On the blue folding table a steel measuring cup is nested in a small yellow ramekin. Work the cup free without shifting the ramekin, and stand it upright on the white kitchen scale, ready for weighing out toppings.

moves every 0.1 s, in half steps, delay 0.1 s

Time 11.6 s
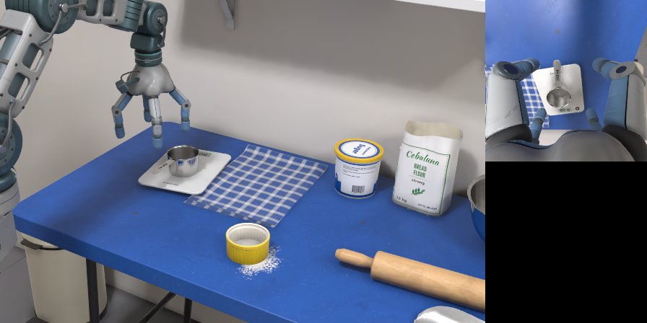C527 R448657605501600500474500597130t500426657i574500658m500574658r426500658e411570546

hold
hold
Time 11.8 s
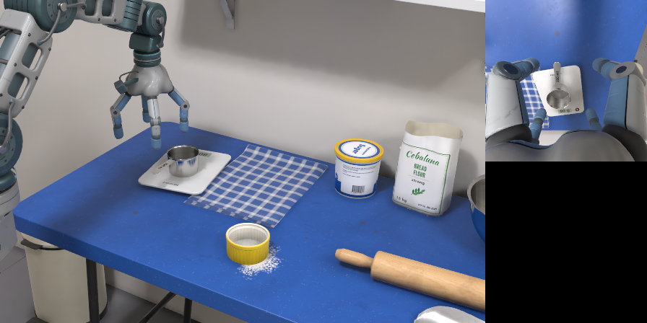C527 R448657604500600500475500597130t500426657i574500658m500574658r426500658e411570546

hold
hold
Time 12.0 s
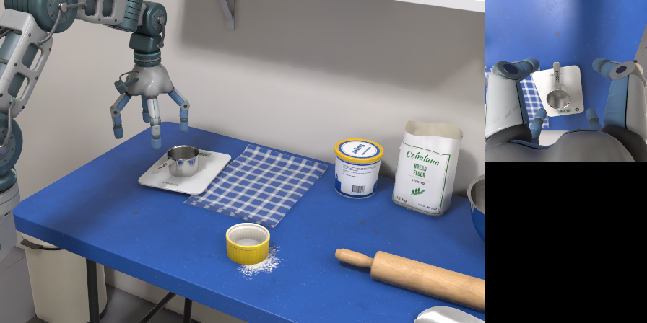C527 R448657604500600500474500597130t500426657i574500658m500574658r426500658e411570546

hold
hold
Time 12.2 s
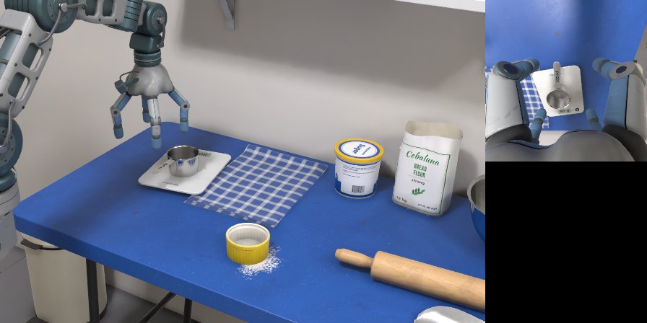C527 R448657604500600500474500597130t500426657i574500658m500574658r426500658e411570546

hold
hold
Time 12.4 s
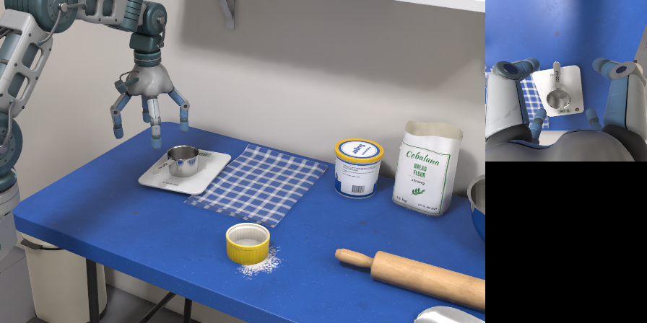C527 R448657604500600500474500597130t500426657i574500658m500574658r426500658e411570546

hold
hold
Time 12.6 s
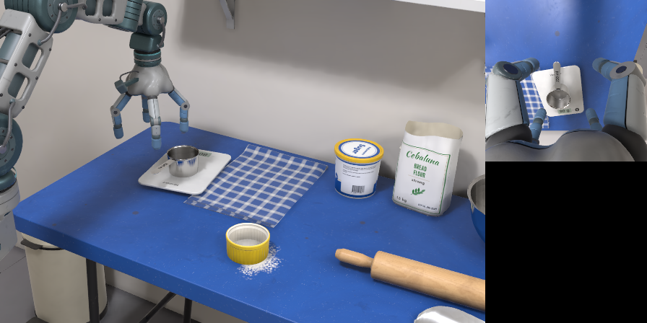C527 R448657604500600500474500597130t500426657i574500658m500574658r426500658e411570546

done
